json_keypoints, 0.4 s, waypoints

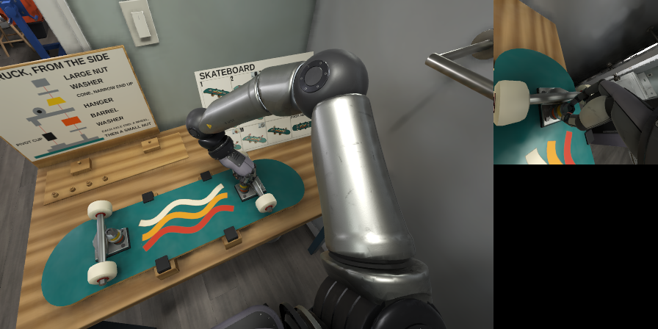R 440 -172 124, 0 0 -100, -78 -63 0, 12, tips 13 22 104, 13 56 106, 5 38 53, -9 35 47. Base. Head -25 52. Camera 120 -33 636, 56 -26 -79, -42 -91 0
{"arm": {"points": [439.0, -172.3, 243.6, 451.9, -162.3, 123.6, 427.2, -182.3, 123.5], "thumb": [13.1, 22.2, 104.3], "index": [12.5, 55.7, 105.7], "middle": [5.1, 37.7, 52.8], "ring": [-9.0, 35.2, 46.8]}, "base": [0.0, 0.0, 0.000], "head": [-0.435, 0.906]}

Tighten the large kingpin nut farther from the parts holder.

{"arm": {"points": [438.6, -173.6, 243.6, 437.4, -156.5, 123.5, 440.1, -191.7, 123.7], "thumb": [13.4, 19.4, 104.3], "index": [12.7, 58.4, 105.2], "middle": [5.1, 36.6, 60.8], "ring": [-8.4, 34.1, 54.1]}, "base": [0.3, 0.4, 0.000]}
